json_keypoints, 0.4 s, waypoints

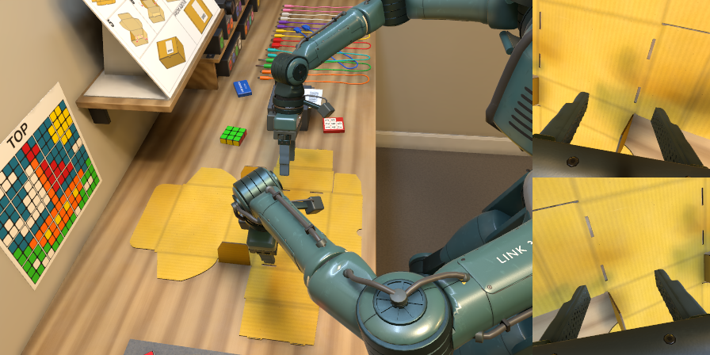R 507 -117 876, 1 33 -94, 0 94 33, 76. L 506 100 877, 0 -34 -94, -1 94 -34, 74. Base. Camera 379 624 1553, 17 -70 -69, -98 -18 -6
{"right": {"points": [506.9, -156.8, 988.9, 507.5, -162.4, 859.7, 507.5, -71.6, 891.6]}, "left": {"points": [505.3, 140.4, 990.0, 505.4, 144.3, 861.1, 506.2, 55.6, 892.8]}, "base": [0.0, 0.0, 0.000]}

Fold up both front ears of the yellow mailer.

{"right": {"points": [416.0, -163.5, 959.1, 416.3, -201.1, 833.1, 416.5, -94.5, 847.1]}, "left": {"points": [414.9, 147.8, 961.2, 414.0, 185.3, 835.1, 414.7, 78.1, 849.6]}}
